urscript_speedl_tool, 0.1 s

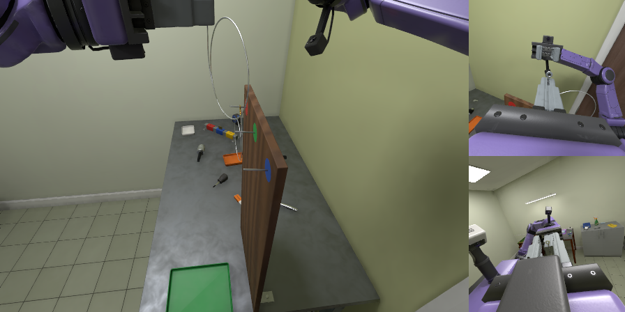R 12 -17 356, -90 -13 -41, -42 8 90, 26. L -39 31 325, 91 3 40, 40 -1 -92, 2. Base. Camera 787, 0 63 78, 100 0 0

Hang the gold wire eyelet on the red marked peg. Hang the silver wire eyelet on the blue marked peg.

speedl(in_tool([0.002, -0.003, -0.083, 0.00, 0.00, 0.00]), a=5) # right
rq_move(185) # right
speedl(in_tool([-0.221, 0.082, -0.043, -0.24, 0.05, 0.59]), a=5) # left
rq_move(254) # left
set_base([0.000, 0.000, 0.00])
